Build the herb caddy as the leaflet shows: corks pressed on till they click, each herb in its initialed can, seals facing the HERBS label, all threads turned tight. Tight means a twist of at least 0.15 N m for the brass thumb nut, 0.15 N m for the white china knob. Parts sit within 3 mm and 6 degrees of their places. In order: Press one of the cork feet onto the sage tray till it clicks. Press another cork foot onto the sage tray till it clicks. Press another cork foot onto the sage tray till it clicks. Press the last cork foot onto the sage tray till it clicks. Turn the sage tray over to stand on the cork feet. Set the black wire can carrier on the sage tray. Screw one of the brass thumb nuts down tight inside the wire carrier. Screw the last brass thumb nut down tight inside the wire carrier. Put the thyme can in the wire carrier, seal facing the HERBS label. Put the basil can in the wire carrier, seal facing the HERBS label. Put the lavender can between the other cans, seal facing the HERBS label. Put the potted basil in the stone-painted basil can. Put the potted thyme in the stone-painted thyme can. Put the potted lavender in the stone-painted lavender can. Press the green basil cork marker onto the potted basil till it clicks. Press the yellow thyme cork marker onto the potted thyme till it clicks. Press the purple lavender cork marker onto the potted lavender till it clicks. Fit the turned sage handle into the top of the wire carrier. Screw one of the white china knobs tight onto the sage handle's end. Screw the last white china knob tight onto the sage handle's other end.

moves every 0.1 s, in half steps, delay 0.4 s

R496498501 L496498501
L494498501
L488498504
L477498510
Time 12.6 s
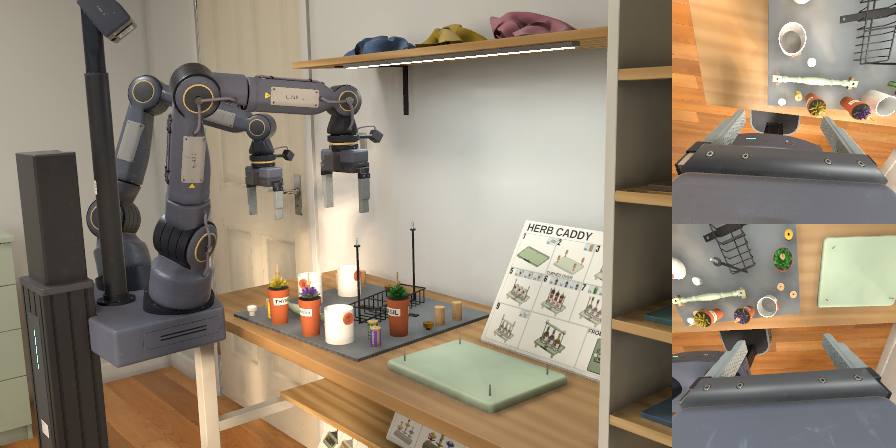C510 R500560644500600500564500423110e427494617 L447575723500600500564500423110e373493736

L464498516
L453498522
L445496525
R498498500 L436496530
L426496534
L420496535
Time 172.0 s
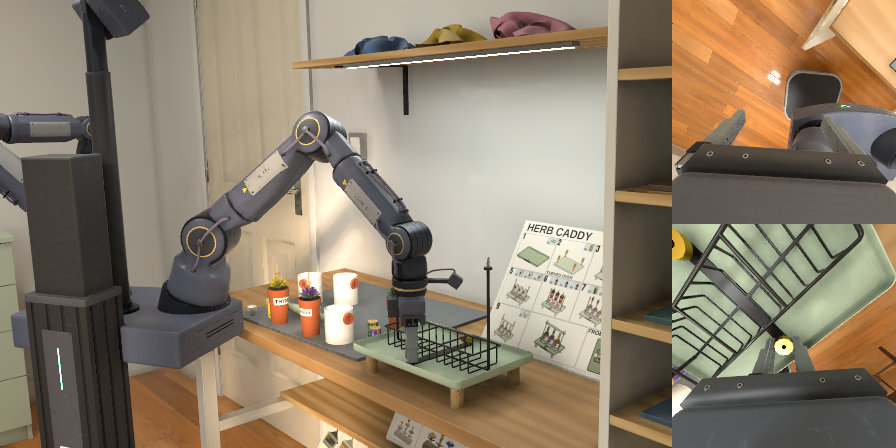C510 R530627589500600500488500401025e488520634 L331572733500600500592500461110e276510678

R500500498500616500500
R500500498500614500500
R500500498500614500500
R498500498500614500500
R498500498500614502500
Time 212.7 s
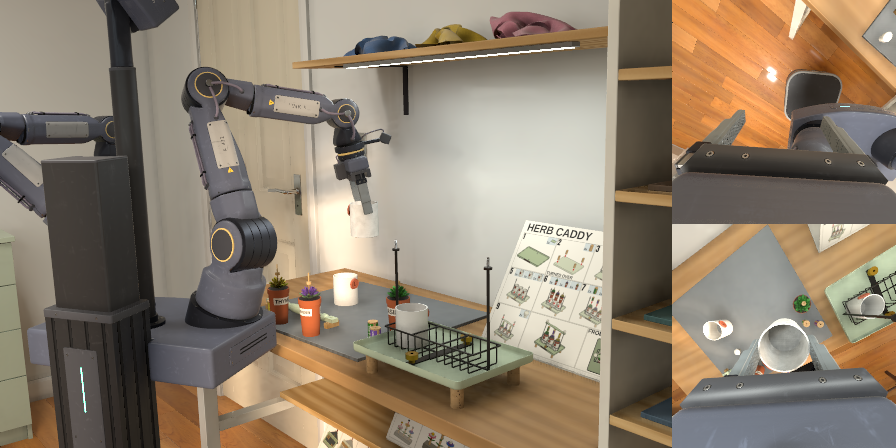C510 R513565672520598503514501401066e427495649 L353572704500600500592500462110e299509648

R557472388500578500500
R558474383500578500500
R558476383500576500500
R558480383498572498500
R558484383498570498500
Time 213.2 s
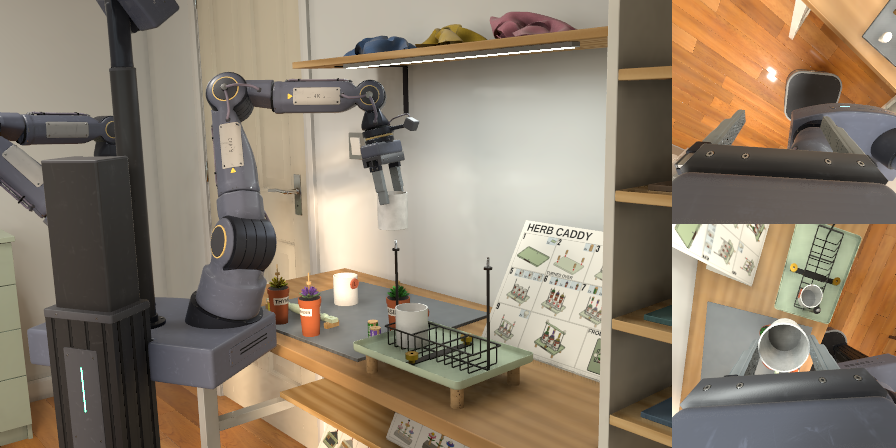C510 R528557644517598488443500418066e441498660 L353572704500600500592500462110e299509648

R558490383500564500500
R555496390500556500500e588502415
R544504410500542498500e557496412
R540508421499534496500e549504423
R534530434500528498500e549516450
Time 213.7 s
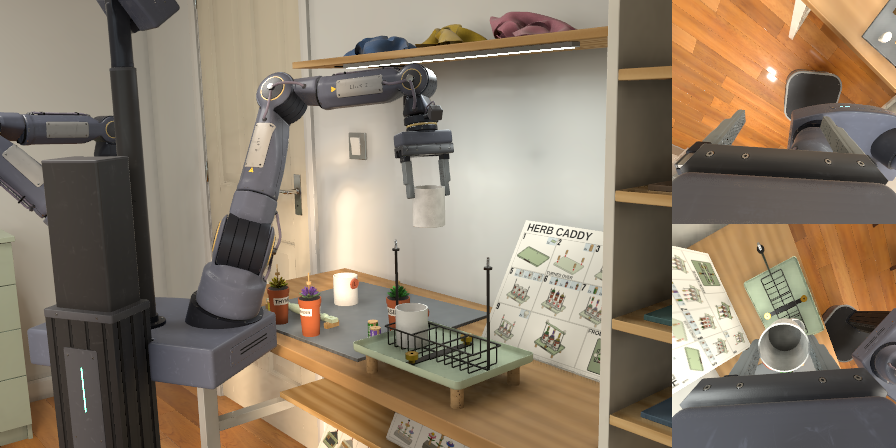C510 R544551613505598480403499475066e470499656 L353572704500600500592500462110e299509648

R525574455500518498500e544522483
R516612473498510498500
R505628491
R500628500
R498624502
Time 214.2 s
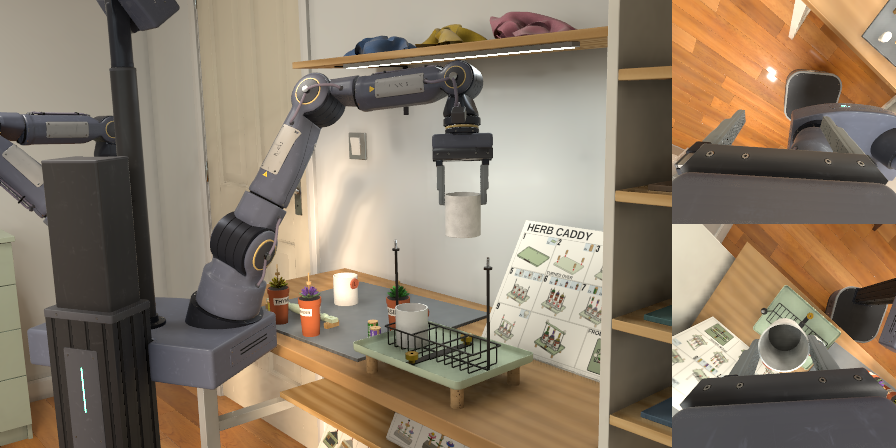C510 R556553589496598480401499515066e489501636 L353572703500600500592500462110e299509648

R496610503
R496584503
R498556502
R498524500
hold
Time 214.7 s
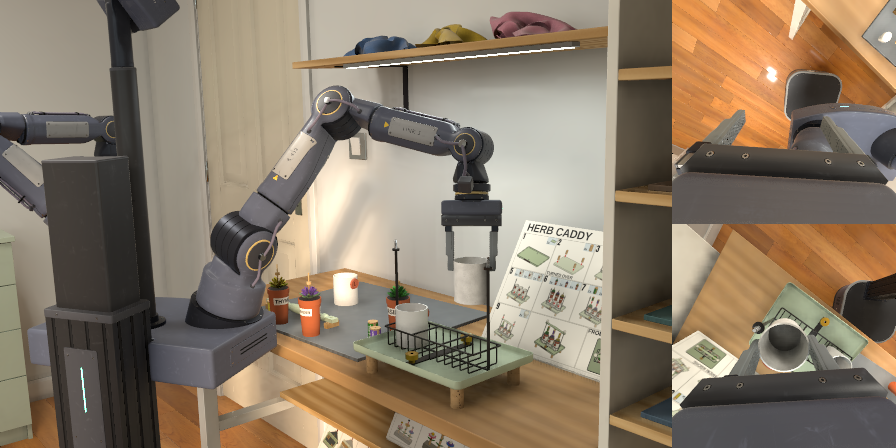C510 R559586585496598479402500520066e499509640 L353572703500600500592500462110e299509648

hold
hold
hold
hold
R496498501
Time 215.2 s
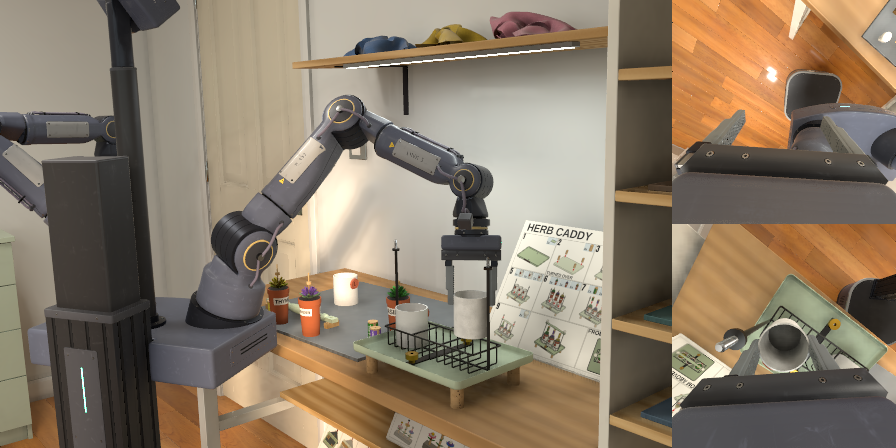C510 R559599585496598479402500520066e503513641 L353572703500600500592500462110e299509648

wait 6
R498514498
R498528498
R497530496
R498526498
R498530500
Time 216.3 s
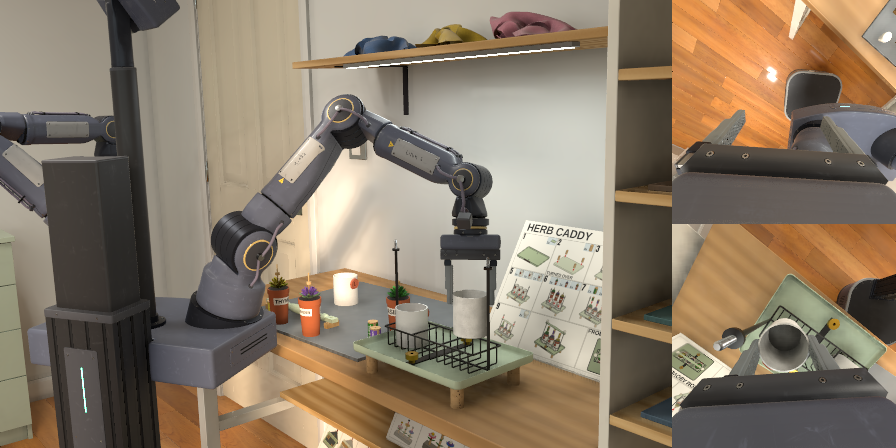C510 R558599585496598479402500520066e503512641 L353572703500600500592500462110e299509648

R500534500
R498532500
R498526498
R498518500
R500512500e507510505
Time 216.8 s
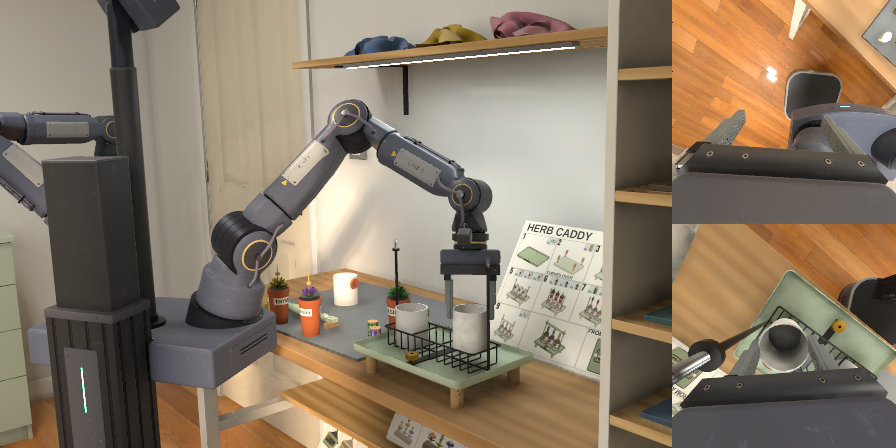C510 R558607585496598479402500520066e506516641 L353572703500600500592500462110e299509648

Re505508505
hold
hold
R498500500500500500519
hold
